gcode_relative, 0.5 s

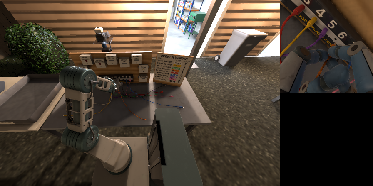R 160 -595 120, 4 -83 -55, -100 -4 0, 2, tips 0 -8 156, 19 0 157, 0 13 157, 24 0 99. Base. Head -90 48. Camera -60 84 727, 0 -67 -74, -100 0 0

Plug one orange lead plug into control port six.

G91 G1 X0.3 Y-11.3 Z-7.8 A0.0 B0.0 C0.0 S0.0
